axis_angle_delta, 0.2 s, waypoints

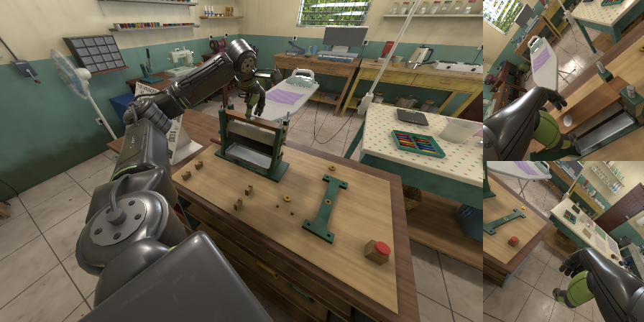R 351 -328 343, 0 0 -100, 97 26 0, 34, tips 15 22 125, 21 72 125, 4 71 125, -12 72 121, -27 74 109. L 500 458 243, -9 8 -99, -96 -26 7, 57, tips 15 -11 124, 24 -82 125, 7 -83 125, -10 -41 66, -21 -39 59. Base. Head 48 42. Camera 78 62 527, 50 55 -67, 74 -67 0

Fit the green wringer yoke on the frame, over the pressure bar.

right position: 0.0 -0.1 0.0; rotation: -0.63 -0.68 0.36 0.4; gripper: 3.4; thumb: 0.0 0.0 0.0; middle: 0.0 0.0 0.0; little: 0.0 0.0 0.0
left position: -3.1 -10.8 7.0; rotation: -0.10 0.00 -1.00 21.1; gripper: 5.4; thumb: 0.0 -0.1 0.0; index: 0.0 0.1 0.0; middle: 0.0 0.1 0.0; ring: 0.0 0.0 0.0; little: 0.0 0.0 0.0
base: 0.0 0.0 0.0
head: -0.3 0.0
